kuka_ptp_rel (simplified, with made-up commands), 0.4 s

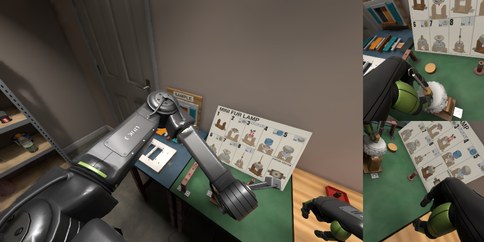R joints 54 82 -61 135 -112 55 -155, 373 -247 174, -1 0 -100, 85 53 -1, 15, tips 15 26 124, 15 68 125, 7 44 74, -10 40 66, -22 39 59. L joints 95 7 -113 121 -127 96 -20, 390 -11 138, 16 -22 -96, -81 -59 0, 5, tips 15 -33 124, 17 -60 125, 7 -45 63, -10 -43 56, -22 -41 51. Torso joints 451. Base. Camera 99 38 634, 71 37 -61, 46 -89 0

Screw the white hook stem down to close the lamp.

R: PTP_REL {A1 0.00, A2 0.11, A3 0.01, A4 -0.02, A5 0.13, A6 -0.09, A7 -0.11}
R: GRIP(14.2)
L: PTP_REL {A1 4.59, A2 8.13, A3 -5.76, A4 5.45, A5 -10.98, A6 -18.03, A7 -16.91}
L: GRIP(0.0)
